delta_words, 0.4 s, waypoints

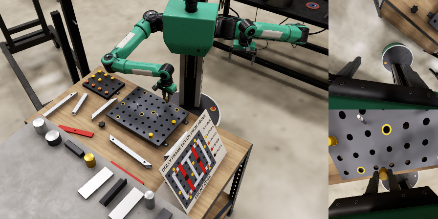R -19 1317 1304, -1 100 0, -80 0 60, 23. L 391 1081 1344, 0 100 0, -98 0 22, 110. Base. Camera 1411, -2 74 68, 100 3 0

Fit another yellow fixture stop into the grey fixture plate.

R right 50 down 4 near 36 ccw 1 close 23 L right 0 tipaway 0 B500500500
